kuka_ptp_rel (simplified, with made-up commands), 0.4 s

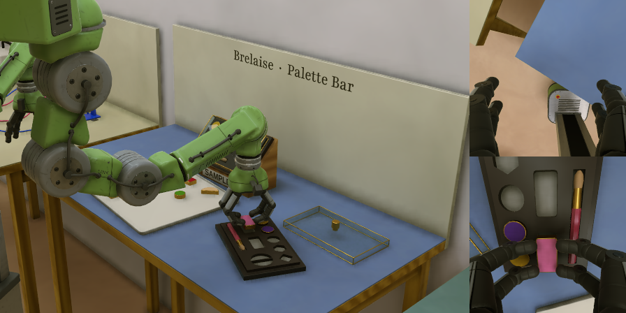R joints 37 -16 71 52 129 136 -31, 412 -447 35, 0 0 -100, -54 84 0, 21, tips 18 -20 130, 18 18 130, -18 18 130, -18 -19 131. L joints 5 12 65 32 53 -139 138, 587 243 107, 0 0 -100, 0 -100 0, 126, tips 18 74 147, 18 -74 147, -18 -74 147, -18 74 147. Torso joints 759. Base. Camera -905 -784 772, 89 25 -38, 27 -96 1

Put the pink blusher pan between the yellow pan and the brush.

R: PTP_REL {A1 -0.24, A2 0.12, A3 -0.62, A4 0.17, A5 0.09, A6 -0.53, A7 0.65}
R: GRIP(6.5)
R: SET_thumb({thumb_x 0.4, thumb_y 0.5, thumb_z -1.5})
L: PTP_REL {A1 -0.01, A2 0.05, A3 -0.04, A4 -0.02, A5 -0.02, A6 0.02, A7 0.00}
